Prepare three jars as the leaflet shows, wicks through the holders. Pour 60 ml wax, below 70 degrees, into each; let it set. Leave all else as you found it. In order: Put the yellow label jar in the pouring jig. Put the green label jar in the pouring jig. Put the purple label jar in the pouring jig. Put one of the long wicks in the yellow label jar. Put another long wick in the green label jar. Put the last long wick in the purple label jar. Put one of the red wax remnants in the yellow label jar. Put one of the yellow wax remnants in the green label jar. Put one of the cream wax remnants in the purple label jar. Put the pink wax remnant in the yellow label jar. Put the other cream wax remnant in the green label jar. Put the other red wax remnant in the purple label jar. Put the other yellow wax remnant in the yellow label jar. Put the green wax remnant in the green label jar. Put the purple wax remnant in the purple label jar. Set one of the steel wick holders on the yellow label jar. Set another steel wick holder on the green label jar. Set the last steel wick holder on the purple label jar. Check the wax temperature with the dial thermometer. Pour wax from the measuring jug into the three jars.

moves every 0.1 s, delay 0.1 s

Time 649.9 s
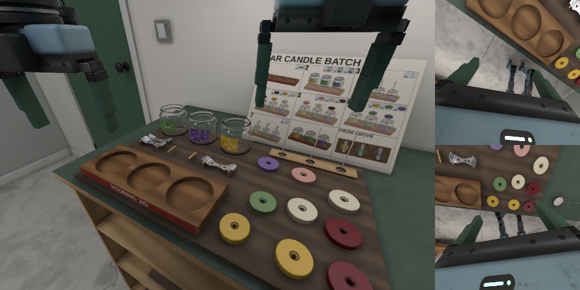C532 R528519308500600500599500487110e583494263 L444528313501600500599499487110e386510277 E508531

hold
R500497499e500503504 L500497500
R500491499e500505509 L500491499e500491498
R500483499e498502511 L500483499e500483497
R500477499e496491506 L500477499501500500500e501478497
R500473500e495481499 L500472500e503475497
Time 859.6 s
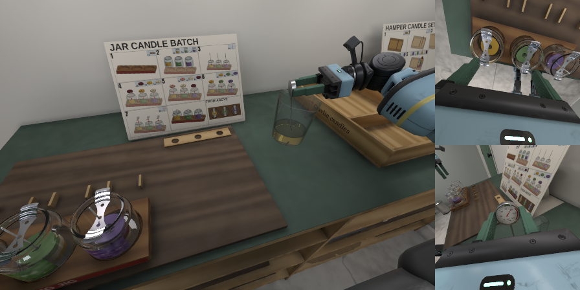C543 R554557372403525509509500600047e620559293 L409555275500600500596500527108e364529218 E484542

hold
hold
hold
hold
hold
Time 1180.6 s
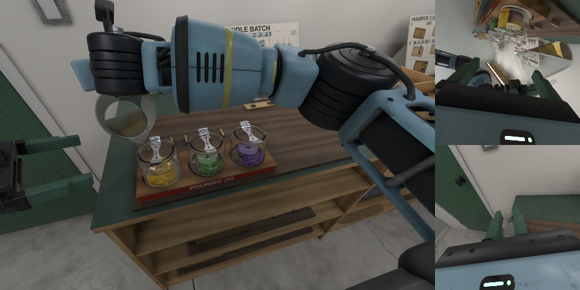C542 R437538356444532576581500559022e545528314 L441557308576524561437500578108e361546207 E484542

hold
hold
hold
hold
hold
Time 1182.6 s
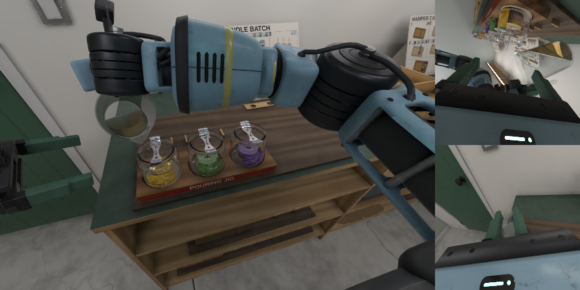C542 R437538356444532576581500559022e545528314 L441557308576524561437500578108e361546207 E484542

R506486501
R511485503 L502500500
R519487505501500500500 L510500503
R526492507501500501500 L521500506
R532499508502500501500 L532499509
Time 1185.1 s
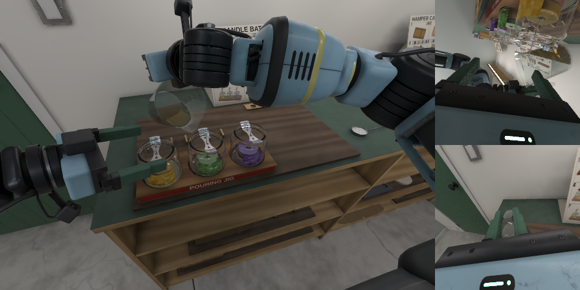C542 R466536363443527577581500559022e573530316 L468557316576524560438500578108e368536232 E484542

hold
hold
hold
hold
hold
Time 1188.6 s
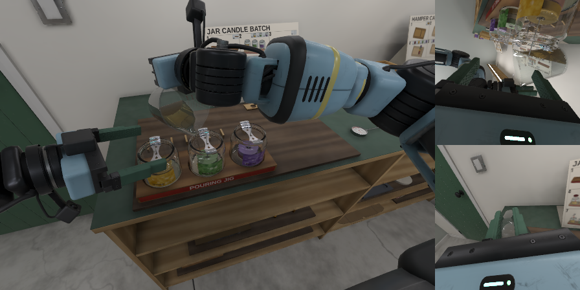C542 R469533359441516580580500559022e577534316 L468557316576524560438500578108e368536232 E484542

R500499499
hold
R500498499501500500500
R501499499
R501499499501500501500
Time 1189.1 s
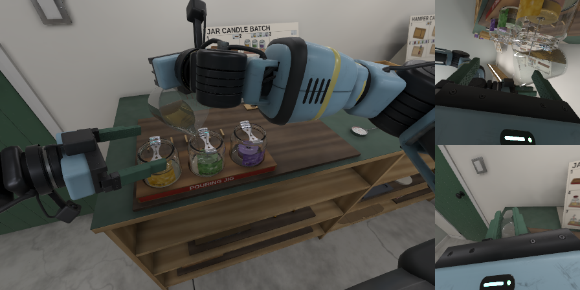C542 R469533359441514580581500559022e578534316 L468557316576524560438500578108e368536232 E484542

R501499499
hold
R500498499501500500500
R500498499e500498500
R500498498501500501500e501497499
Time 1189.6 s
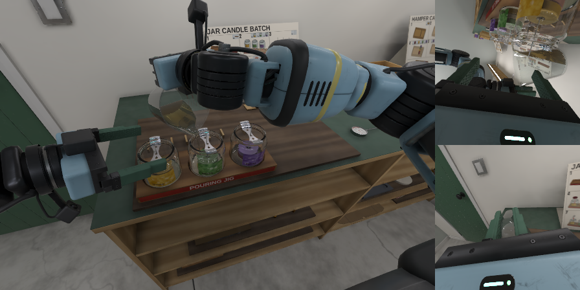C542 R470532358441513580581500559022e578535316 L468557316576524560438500578108e368536232 E484542

hold
R501497499
R501503500500500500500
R501497499
hold
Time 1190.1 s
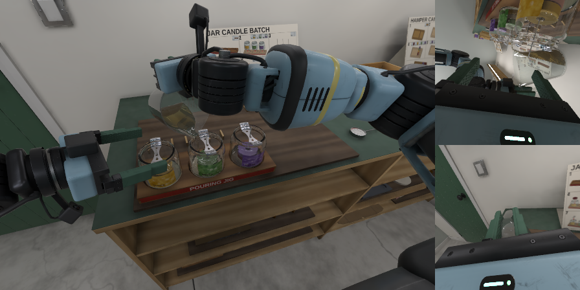C543 R470535356442511581581500558022e578537312 L468560314577524559439500579108e367539231 E484542

R501498499501500501500
hold
R500499499
hold
hold
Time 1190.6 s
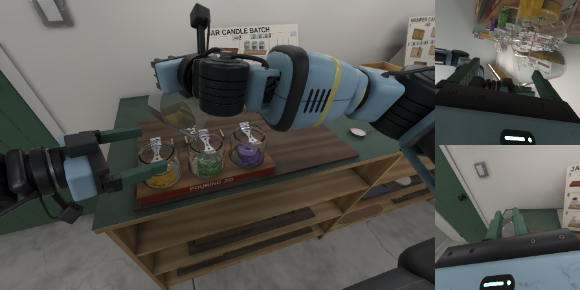C543 R470535355442510581581500558022e578538312 L468560313577524559439500579108e367539231 E484542

hold
hold
hold
hold
hold
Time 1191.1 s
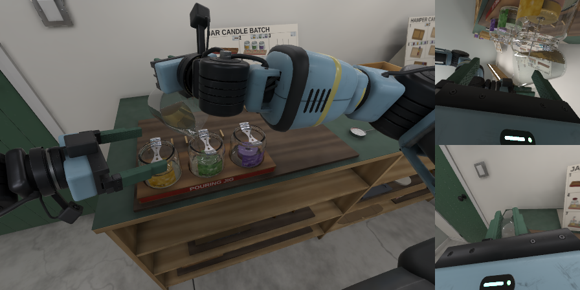C543 R470535355442510581581500558022e578538312 L468560313577524559439500579108e367539231 E484542

hold
hold
hold
hold
hold
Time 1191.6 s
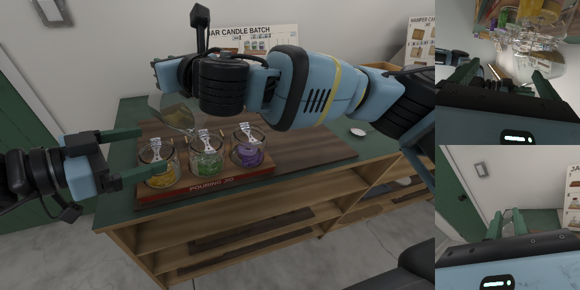C543 R470535355442510581581500558022e578538312 L468560313577524559439500579108e367539231 E484542

hold
hold
hold
hold
hold
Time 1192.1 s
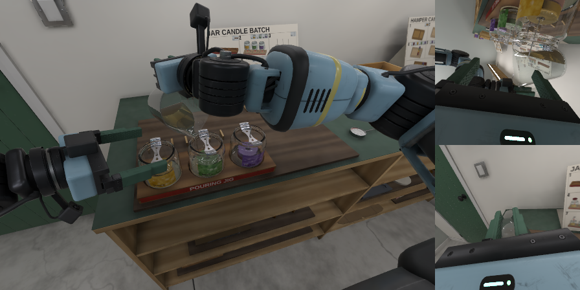C543 R470535355442510581581500558022e578538312 L468560313577524559439500579108e367539231 E484542

hold
R499501502499500499500
R498503504497500498500
R496505506496500497500
R494506507495500496500
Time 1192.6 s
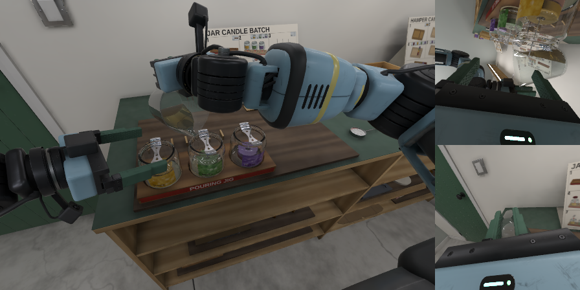C543 R470536356442514580581500558022e578537312 L468560313577524559439500579108e367539231 E484542

R494506507494500495500
R495505506494500496500
R496504505496500497500
R497502504497500498500
R499501502498500498500
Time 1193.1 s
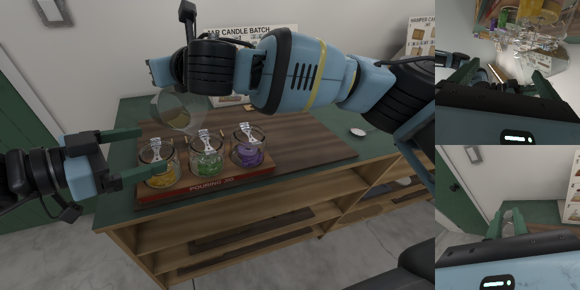C543 R467539360444526579581500558022e574534313 L468560313577524559439500579108e367539231 E484542

hold
hold
R500499500
hold
hold
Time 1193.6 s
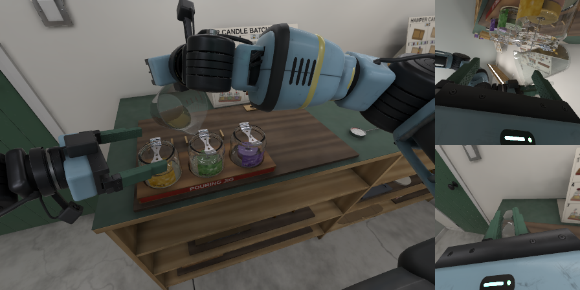C543 R467539360444527578581500558022e573534313 L468560313577524559439500579108e367539231 E484542

hold
hold
hold
hold
hold
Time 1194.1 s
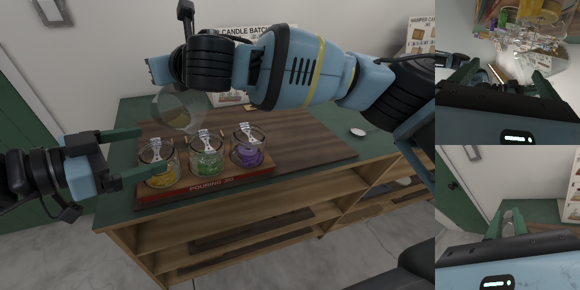C543 R467539360444527578581500558022e573534313 L468560313577524559439500579108e367539231 E484542

hold
hold
hold
hold
hold
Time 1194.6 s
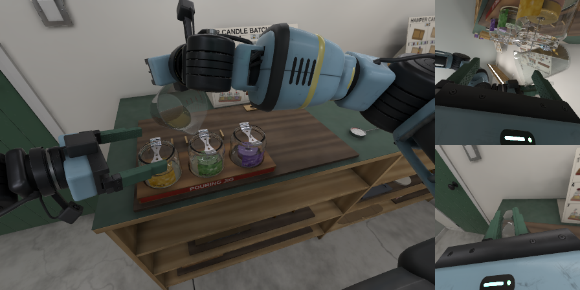C543 R467539360444527578581500558022e573534313 L468560313577524559439500579108e367539231 E484542

hold
hold
hold
hold
hold
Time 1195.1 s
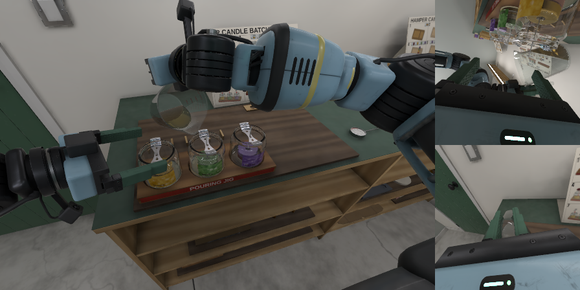C543 R467539360444527578581500558022e573534313 L468560313577524559439500579108e367539231 E484542

hold
hold
hold
hold
hold
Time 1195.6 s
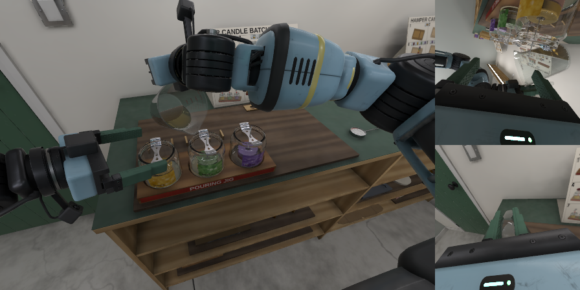C543 R467539360444527578581500558022e573534313 L468560313577524559439500579108e367539231 E484542

hold
hold
hold
hold
hold
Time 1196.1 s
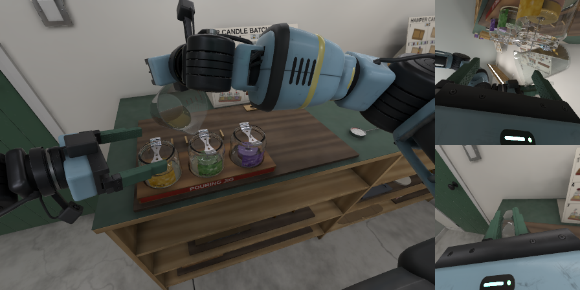C543 R467539360444527578581500558022e573534313 L468560313577524559439500579108e367539231 E484542

hold
hold
hold
hold
hold
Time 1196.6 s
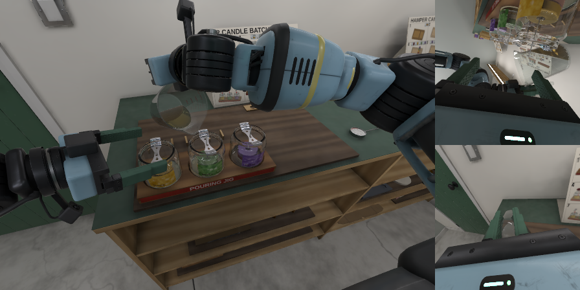C543 R467539360444527578581500558022e573534313 L468560313577524559439500579108e367539231 E484542

hold
hold
hold
hold
hold
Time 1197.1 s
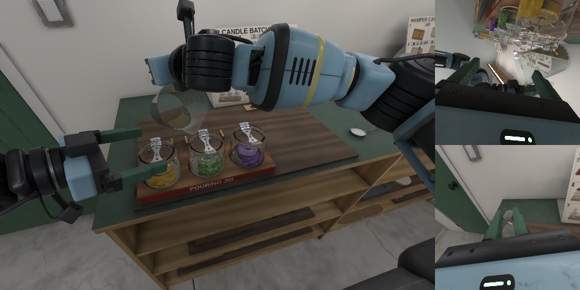C543 R467539360444527578581500558022e573534313 L468560313577524559439500579108e367539231 E484542

hold
hold
hold
hold
hold
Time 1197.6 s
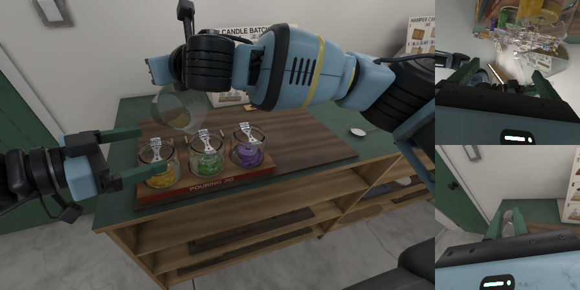C543 R467539360444527578581500558022e573534313 L468560313577524559439500579108e367539231 E484542

hold
hold
hold
hold
hold
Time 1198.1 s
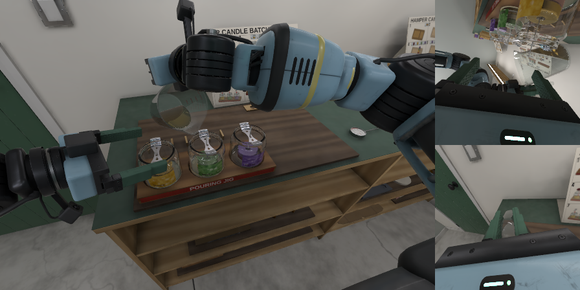C543 R467539360444527578581500558022e573534313 L468560313577524559439500579108e367539231 E484542

hold
hold
hold
hold
hold
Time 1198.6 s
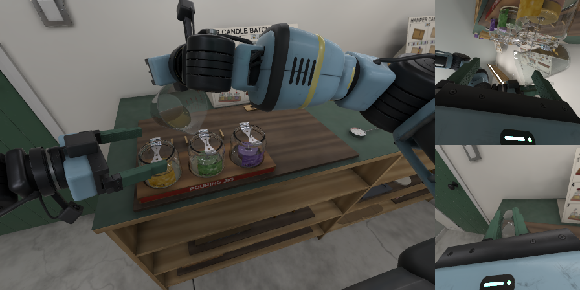C543 R467539360444527578581500558022e573534313 L468560313577524559439500579108e367539231 E484542

hold
hold
R501499498501500501500
R502498497502500502500
R503497496503500502500
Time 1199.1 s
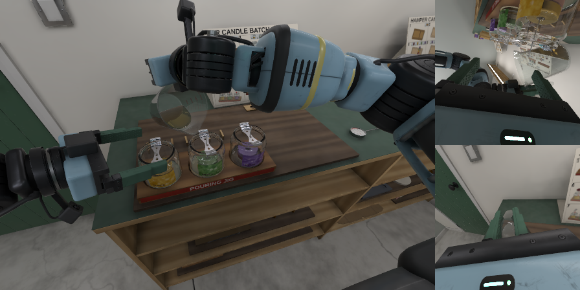C543 R467539360444526578581500558022e574534313 L468560313577524559439500579108e367539231 E484542

R504495496504500503500
R504495495504500503500
R504495494504500503500
R504495494504500503500
R504495495504500503500
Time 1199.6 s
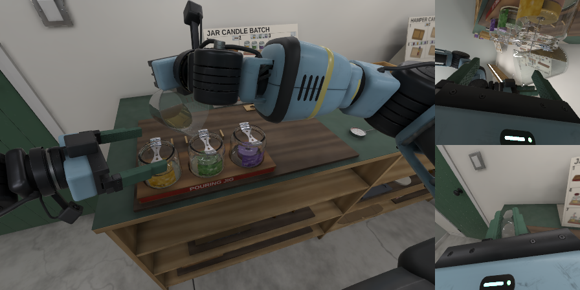C543 R469537357442518580581500558022e576536312 L468560313577524559439500579108e367539231 E484542

R503495496504500503500
R502496497503500502500
R501497497502500501500
R501498498501500501500
hold
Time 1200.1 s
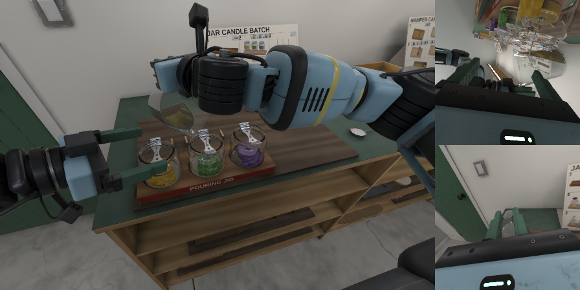C543 R470535355442511581581500558022e578538312 L468560313577524559439500579108e367539231 E484542

hold
R500499499
R500499499501500500500
hold
hold
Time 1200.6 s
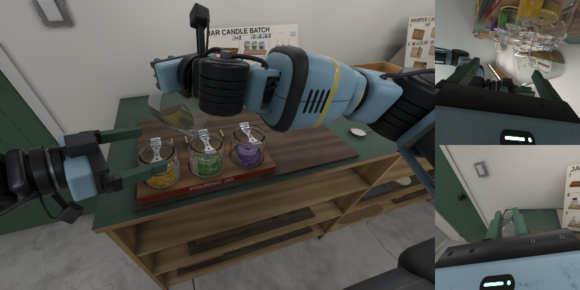C543 R470535355442510581581500558022e578539312 L468560313577524559439500579108e367539231 E484542

hold
hold
hold
hold
hold
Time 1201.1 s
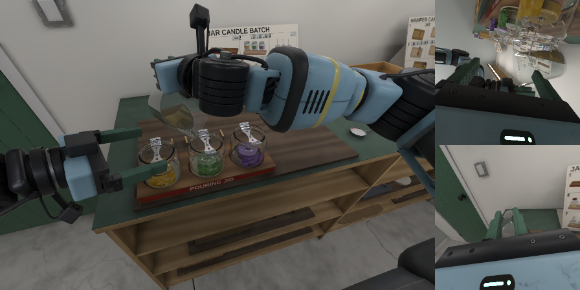C543 R470535355442510581581500558022e578539312 L468560313577524559439500579108e367539231 E484542

hold
R500499500
hold
R499501502498500499500
R497503504497500498500
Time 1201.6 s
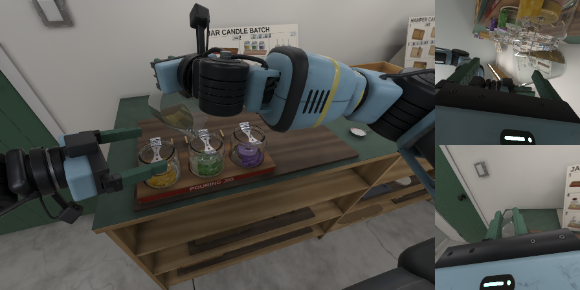C543 R470535355442511581581500558022e578539312 L468560313577524559439500579108e367539231 E484542

R496504506496500497500
R495506506495500496500e494490500
R495506507494500496500
R495505506495500496500
R496504505496500497500
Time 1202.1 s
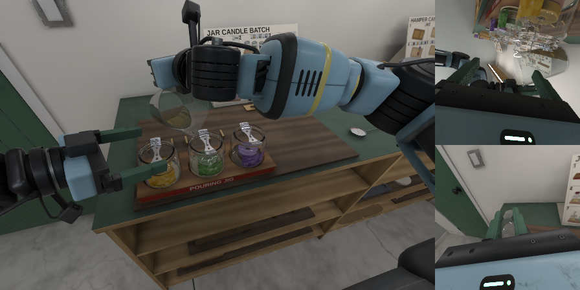C543 R468538359443522579581500558022e575535312 L468560313577524559439500579108e367539231 E484542

R497502504496500498500
hold
hold
hold
R500500500
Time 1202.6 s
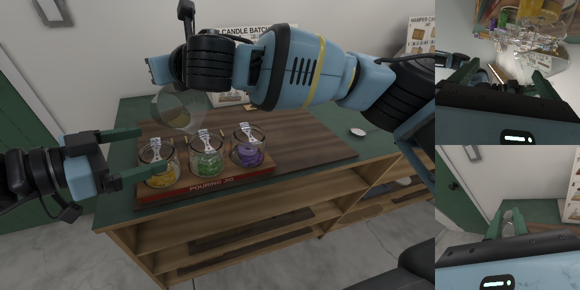C543 R467539360444527578581500558022e573534313 L468560313577524559439500579108e367539231 E484542

hold
R499501500
hold
R500500500
hold
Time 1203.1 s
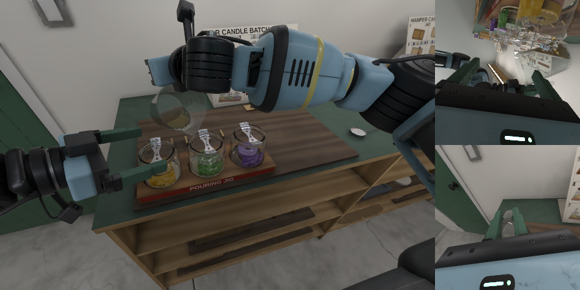C543 R466540360444527578581500558022e573534313 L468560313577524559439500579108e367539231 E484542

hold
hold
hold
hold
hold
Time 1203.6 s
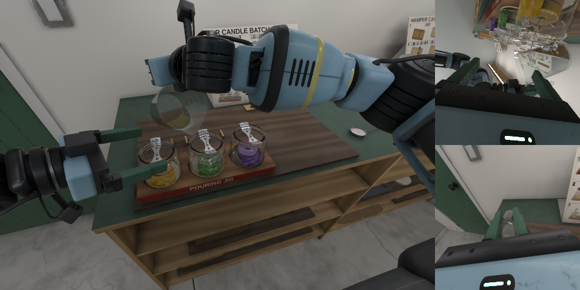C543 R467540360444527578581500558022e573534313 L468560313577524559439500579108e367539231 E484542

hold
hold
hold
hold
hold
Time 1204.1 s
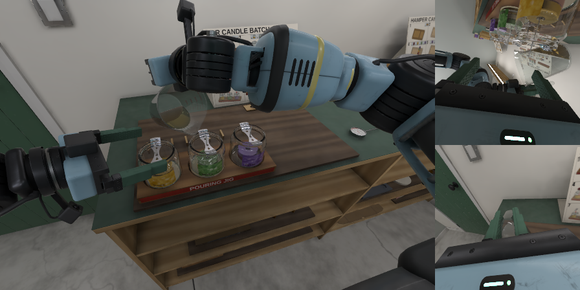C543 R467540360444527578581500558022e573534313 L468560313577524559439500579108e367539231 E484542

hold
hold
hold
hold
hold
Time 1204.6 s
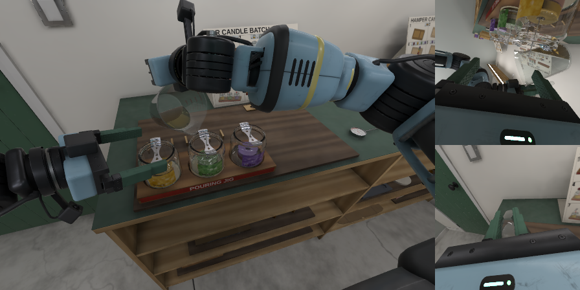C543 R467540360444527578581500558022e573534313 L468560313577524559439500579108e367539231 E484542

hold
hold
hold
hold
hold
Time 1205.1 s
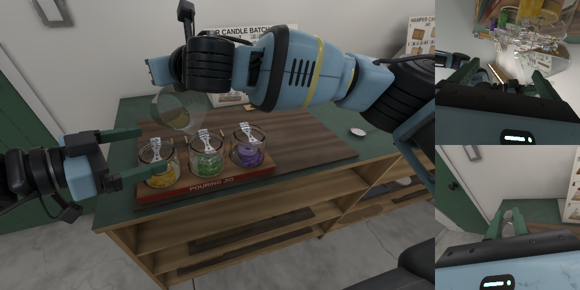C543 R467540360444527578581500558022e573534313 L468560313577524559439500579108e367539231 E484542

hold
hold
hold
hold
hold
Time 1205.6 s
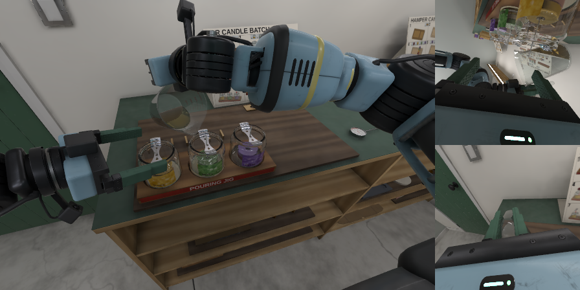C543 R467540360444527578581500558022e573534313 L468560313577524559439500579108e367539231 E484542

R500495500
R501491500
R505486501
R511485503501500500500 L502500500
R519487504 L511500503
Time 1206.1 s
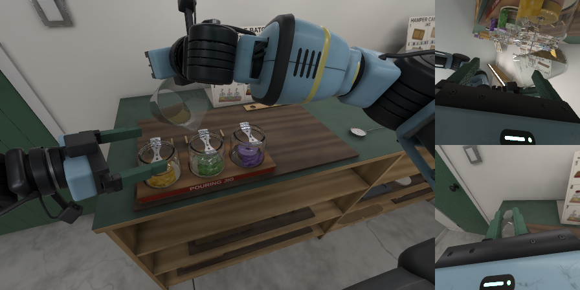C543 R468535361444527578581500558022e574532312 L468560313577524559439500579108e367539231 E484542

R527491506502500501500e525498496 L521500506
R533498508502500502500e531502494 L531500510
R536504509502500502500e535507493 L538499512
R534507508502500501500 L541500512
R530505506503500501500 L540498511e528519534
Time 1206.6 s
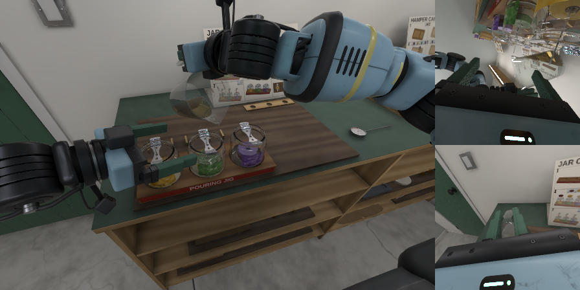C543 R484534364443523579581500558022e588533309 L483559318577525559439500579108e373549242 E484542

R524505505502500501500 L532500509e524513526
R520504505501500501500 L523500506e518509518
R514502503 L511500503e510505509
R509502502 L503500501e504503503
R504500500
